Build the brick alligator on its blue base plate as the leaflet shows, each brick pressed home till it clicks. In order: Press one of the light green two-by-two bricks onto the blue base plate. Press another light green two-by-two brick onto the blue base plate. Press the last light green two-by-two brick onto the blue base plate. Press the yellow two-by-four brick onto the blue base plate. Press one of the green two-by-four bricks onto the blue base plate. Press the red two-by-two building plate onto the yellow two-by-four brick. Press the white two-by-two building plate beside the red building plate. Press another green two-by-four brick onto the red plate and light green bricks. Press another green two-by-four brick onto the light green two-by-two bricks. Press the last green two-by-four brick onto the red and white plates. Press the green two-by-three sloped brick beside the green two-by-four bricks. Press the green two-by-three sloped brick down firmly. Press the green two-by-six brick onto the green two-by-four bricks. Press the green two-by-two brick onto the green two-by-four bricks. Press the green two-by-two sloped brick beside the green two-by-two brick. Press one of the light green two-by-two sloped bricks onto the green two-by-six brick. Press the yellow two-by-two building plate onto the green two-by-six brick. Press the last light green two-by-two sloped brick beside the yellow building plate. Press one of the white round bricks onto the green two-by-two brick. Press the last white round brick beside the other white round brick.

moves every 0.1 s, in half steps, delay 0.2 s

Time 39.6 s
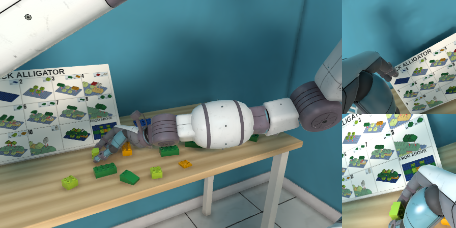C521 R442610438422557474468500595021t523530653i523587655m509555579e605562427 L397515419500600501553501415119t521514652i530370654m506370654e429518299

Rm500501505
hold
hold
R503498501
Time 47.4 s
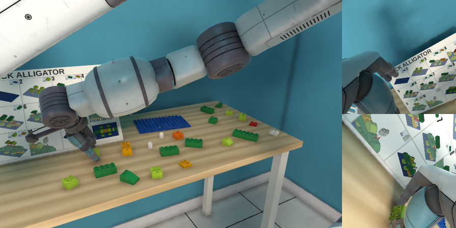C521 R438609437541590515467500594015t521533653i523581655m509554593e533523422 L397515419500600501553501415119t521514652i530370654m506370654e429518299

R500494500t501517496m500500496
R500486500t502517496m500500496
R500474500499498503500m500500496
R502468499497498505500m500500496e516492535
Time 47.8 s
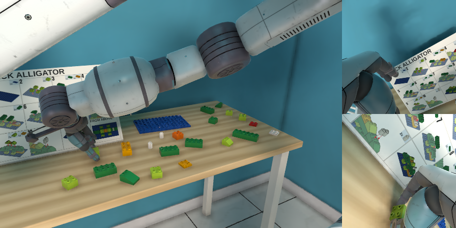C521 R438608437541590515467500594013t521534653i523580654m509554587e533523422 L397515419500600501553501415119t521514652i530370654m506370654e429518299

R504472499493500517500e533502550
R503482497488502529500m500500496e553516558
R505492496487502536500
R504494492485500537500
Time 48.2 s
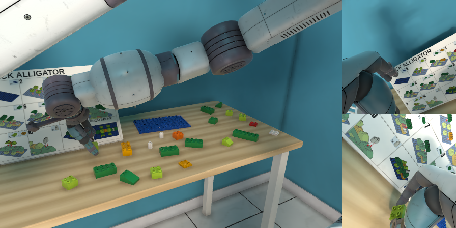C521 R438603437536592513466500594013t521534653i523580654m509554583e537522428 L397515419500600501553501415119t521514652i530370654m506370654e429518298

R501496491485500537500m500501498
R501500491487500538500
R503502489487500538500
R503504491487500536500e567530524
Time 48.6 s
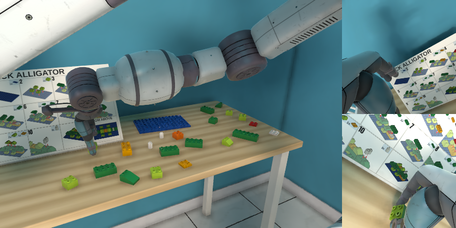C521 R438601435511599504466500594013t521534653i523580654m509555580e551529439 L397515419500600501553501415119t521514652i530370654m506370654e429518299

R501502491487500536500e566528521
R501506491487502538500e566532514
R503510491485502538500e568536509
R503510491485500538500
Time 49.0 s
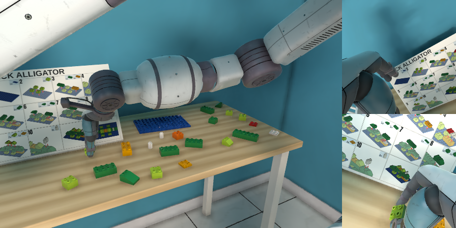C521 R437601433482598494466500594013t521534653i523580654m509555579e564535444 L397515419500600501553501415119t521514652i530370654m506370654e429518298

R502508493487500538500
R503512491487500538500
R504514492487500538500e561536488
R502514493488500540500e560536483
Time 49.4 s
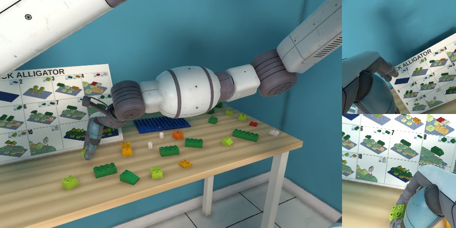C521 R436603431457589485467500594013t521534653i523580654m509555579e577542445 L397515419500600501553501415119t521514652i530370654m506370654e429518298

R501516496488500540500e555538476
R503518495485500538500e554542466
R503518497485500538500e551544456
R504518499487502538500e545546445
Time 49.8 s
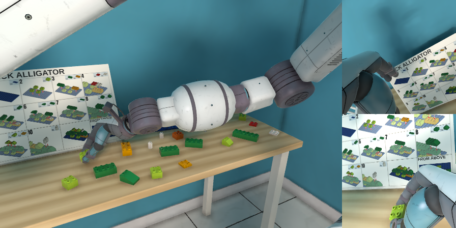C521 R435604429437575479467500594013t521534653i523580654m509555579e589550441 L397515419500600501553501415119t521514652i530370654m506370654e429518298

R504526499492502528500e531538448
R502528499495500516500
R498520501
R500514500
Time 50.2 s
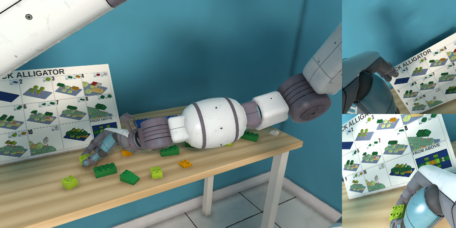C521 R435608428421555473467500595013t521534653i523580654m509555579e598558433 L397515419500600501553501415119t521514652i530370654m506370654e429518298

R502506499501502502500
R501502502
R500502500
hold
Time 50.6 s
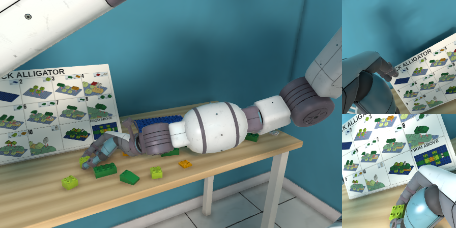C521 R435610428420553472467500595013t521534653i523580654m509555579e598560429 L397515419500600501553501415119t521514652i530370654m506370654e429518299

hold
hold
Rt501509498i501492498
Rt500499500i500499500
Ri500501500
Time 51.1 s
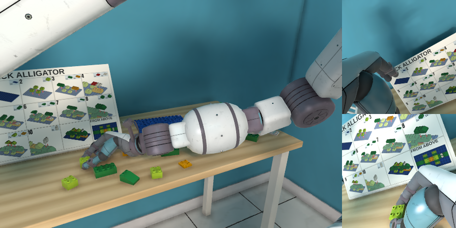C521 R435610428420553473468500595013t522534653i523581654m509555579e598560429 L397515419500600501553501415119t521514652i530370654m506370654e429518299

hold
Rt500499500i500501500
hold
Rt500495500i499504500m500500501
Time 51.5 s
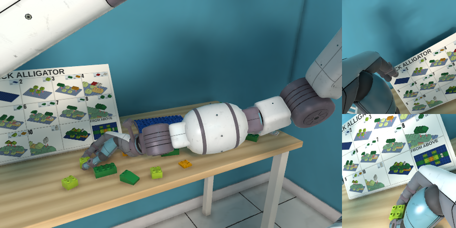C521 R435610428420553473468500595016t522533653i523583655m509555579e598560429 L397515419500600501553501415119t521514652i530370654m506370654e429518299

Rt500490500i499510500m500499507
Rt500489500
Rt499495500i499505500m500500507
Rm499500507
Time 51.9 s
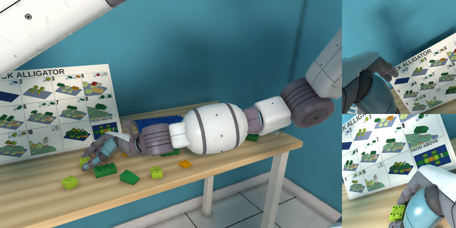C521 R435610428420553473468500595026t522526653i522590655m509554583e598560429 L397515419500600501553501415119t521514652i530370654m506370654e429518299

Rt500501500m499500506
Rt500502500m500500504
Rm500500502
R503500501
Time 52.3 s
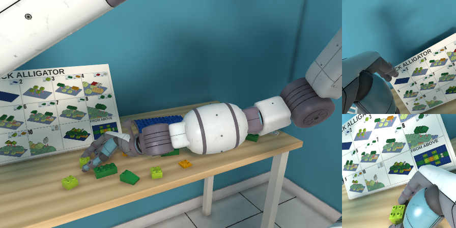C521 R435610428420553473468500595030t522523653i522593655m508554591e598560429 L397515419500600501553501415119t521514652i530370654m506370654e429518299

R505498503
R512492504
R521486506
R533480512e534492527
R545472515
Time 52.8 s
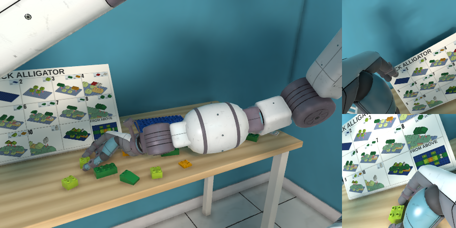C521 R436609429420553473468500595029t522524653i522592655m508554592e600560429 L397515419500600501553501415119t521514652i530370654m506370654e429518299

R536468513501500491500
R510472505507500477500
R487474498512500467500e450452559
R479482492513498462500
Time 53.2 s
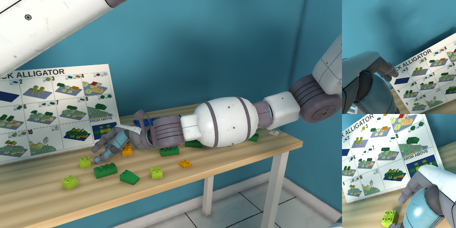C521 R443605431420553473468500595029t522524653i522592655m508554592e607558435 L397515419500600501553501415119t521514652i530370654m506370654e429518299

R478482490512498460500
R480480490514498458500
R480478492514500458500e416456521
R479480494514500460500e414456513
